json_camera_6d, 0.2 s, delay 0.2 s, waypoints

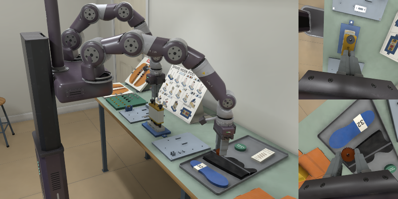R 299 208 1151, -1 93 37, -14 -36 92, 34. L 33 -26 1539, -2 92 39, 88 -17 45, 4. Base. Camera 742, 1 -93 -36
{"right": {"position": [0.299, 0.208, 1.151], "rotation": [-0.990, 0.045, -0.137, -0.144, -0.363, 0.920], "gripper": 0.034}, "left": {"position": [0.033, -0.026, 1.539], "rotation": [-0.479, -0.348, 0.806, 0.877, -0.167, 0.450], "gripper": 0.004}, "base": [0.000, 0.000, 0.000]}

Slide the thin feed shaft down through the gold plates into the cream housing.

{"right": {"position": [0.299, 0.208, 1.152], "rotation": [-0.989, 0.044, -0.138, -0.144, -0.364, 0.920], "gripper": 0.000}, "left": {"position": [0.033, -0.018, 1.542], "rotation": [-0.478, -0.350, 0.805, 0.878, -0.164, 0.450], "gripper": 0.000}, "base": [0.000, 0.000, 0.000]}
